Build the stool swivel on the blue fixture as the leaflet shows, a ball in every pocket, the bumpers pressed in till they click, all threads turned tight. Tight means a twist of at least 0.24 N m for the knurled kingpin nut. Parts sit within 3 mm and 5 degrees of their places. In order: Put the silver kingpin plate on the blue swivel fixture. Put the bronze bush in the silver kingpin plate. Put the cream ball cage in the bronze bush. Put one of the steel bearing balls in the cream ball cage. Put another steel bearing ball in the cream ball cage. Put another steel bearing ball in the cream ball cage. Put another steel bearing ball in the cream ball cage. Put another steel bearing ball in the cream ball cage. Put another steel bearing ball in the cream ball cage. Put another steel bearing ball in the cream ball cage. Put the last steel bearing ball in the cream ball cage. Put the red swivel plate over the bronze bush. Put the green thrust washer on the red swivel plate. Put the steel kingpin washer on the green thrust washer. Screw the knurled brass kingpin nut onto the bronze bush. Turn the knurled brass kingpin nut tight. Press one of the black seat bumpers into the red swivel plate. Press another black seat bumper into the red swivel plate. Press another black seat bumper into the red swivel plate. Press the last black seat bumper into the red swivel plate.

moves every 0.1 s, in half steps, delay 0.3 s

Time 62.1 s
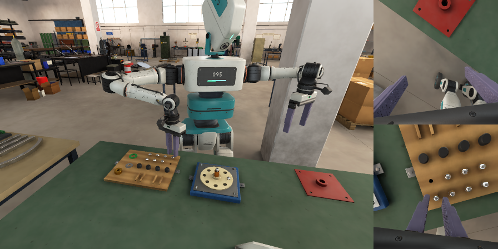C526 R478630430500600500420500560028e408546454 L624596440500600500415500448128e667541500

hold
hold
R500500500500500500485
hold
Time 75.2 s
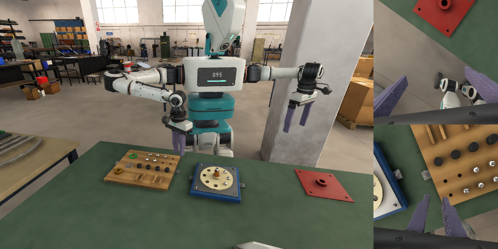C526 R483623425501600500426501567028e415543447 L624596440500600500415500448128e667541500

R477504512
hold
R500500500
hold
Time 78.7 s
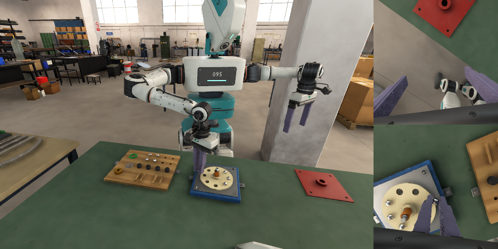C526 R510625394500600501426499567015e442544428 L624596440500600500415500448128e667540500

R528506470
R510504487
hold
hold
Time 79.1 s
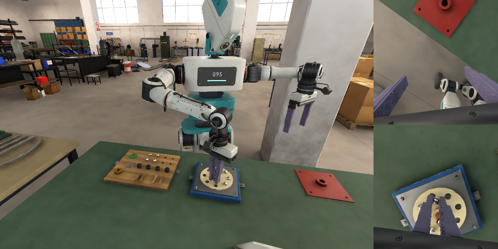C526 R523626381500600501426499567015e462547423 L624596440500600500415500448128e667540500

hold
hold
R499510497
R499518497
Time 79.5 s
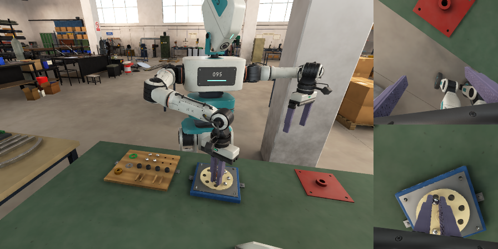C526 R524626381500600500426500567015e462547423 L624596440500600500415500448128e667540500

R500520500
R500516500
R500510500
hold
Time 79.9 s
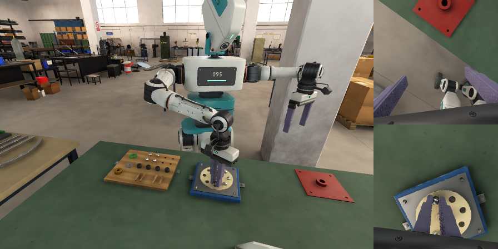C526 R523629381500600500426500567015e463548423 L624596440500600500415500448128e667540500

hold
hold
R500500500500500500513
hold
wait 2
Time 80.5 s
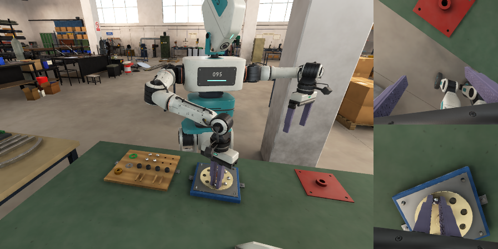C526 R524630381500600500426500567015e463549423 L624596440500600500415500448128e667540500

hold
hold
R497484501
R493456503
R484444511e476464502 Le500500500
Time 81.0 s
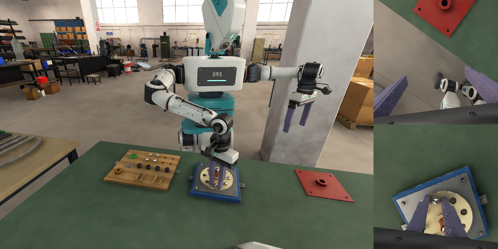C526 R523630381500600500426500567028e463549423 L624596440500600500415500448128e667540500

R471454520
R454474530
R432494543
R420506552
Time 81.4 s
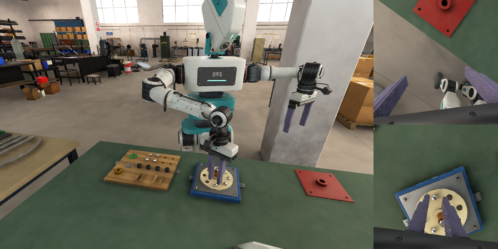C526 R522623382500600500426500567028e460545423 L624596440500600500415500448128e667540500

R415510556
R414510558
R412510557e414498549
R412510557e417496555
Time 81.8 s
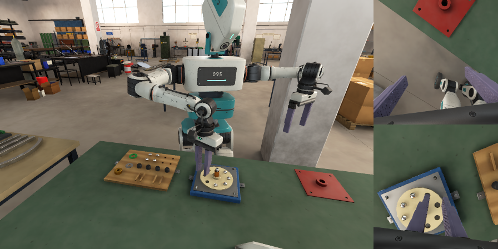C526 R506620392500600499426501567028e438543430 L624596440500600500415500448128e667540500

R413510555e424498559
R412510557
R412510557
R412510557
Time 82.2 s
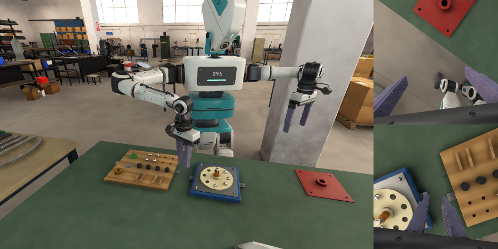C526 R490622403501600499426501567028e424542438 L624596440500600500415500448128e667540500

R415510556
R422508551
R435508542
R456506530
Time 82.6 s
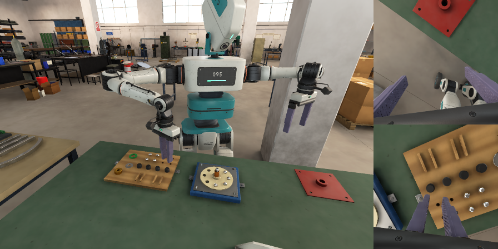C526 R470624415501600499426501567028e408544455 L624596440500600500415500448128e667540500

R481502512
hold
hold
R500500500
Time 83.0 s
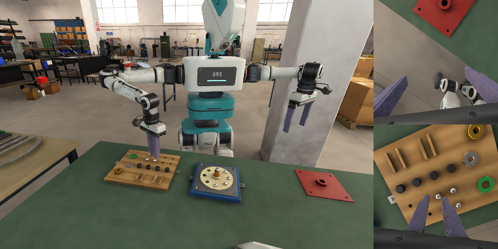C526 R456626424501600500426501567028e399545471 L624596440500600500415500448128e667540500

R500510500
R500530500
R500540500
R500538500499498502500
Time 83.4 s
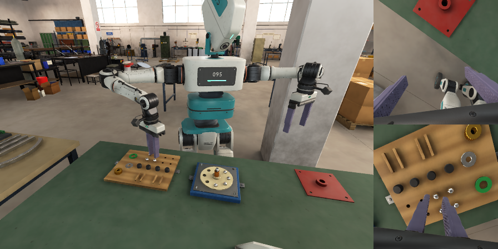C526 R456626424500600500426500567028e399545471 L624596440500600500415500448128e667540500

R502526501
hold
hold
hold
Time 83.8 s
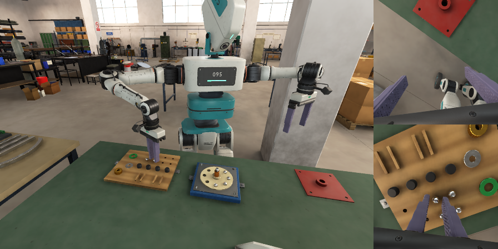C526 R456633424500600500425500567028e400546470 L624596440500600500415500448128e667540500

hold
R500500500500500500485
hold
hold
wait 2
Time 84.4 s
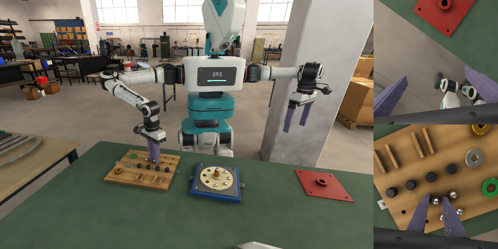C526 R456634424499600500425500566028e400547469 L624596440500600500415500448128e667540500

hold
R500496500
R505480499
R518464494
R548468487e520486459 Le500502500
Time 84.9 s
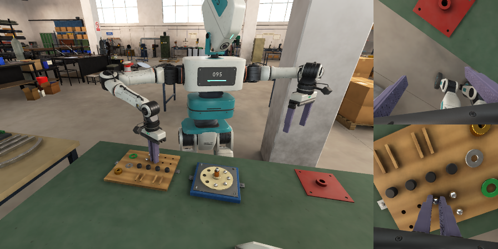C526 R456634424499600500425500566015e400547469 L624596440500600500415500448128e667540500

R578482479e538488425
R595490474e554492411
R603492473e565498408
R603492473e570496416
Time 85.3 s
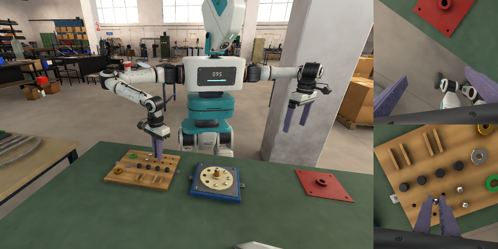C526 R463628422499600500425500566015e401545466 L624596440500600500415500448128e667541500

R603494473e572498424
R604494472e580502429
R604496474e585500437
R603496473e587500445
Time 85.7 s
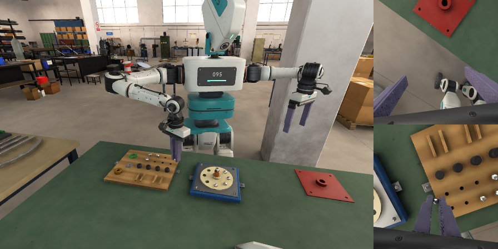C526 R485626417499600500425499566015e415544446 L624596440500600500415500448128e667541500

R604496472e587502452
R603496473e592504460
R597498475e589502469
R575502480
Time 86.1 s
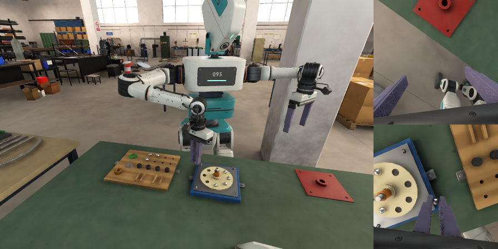C526 R508626411499600500425499566015e435544431 L624596440500600500415500448128e667541500

R553506485
R526504492
hold
hold
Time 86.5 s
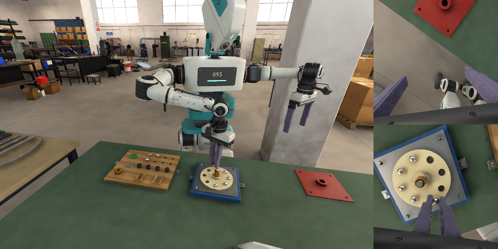C526 R527626406499600500425499566015e454545424 L624596440500600500415500448128e667541500

R500500500
R500502500
R500510500
R498518499
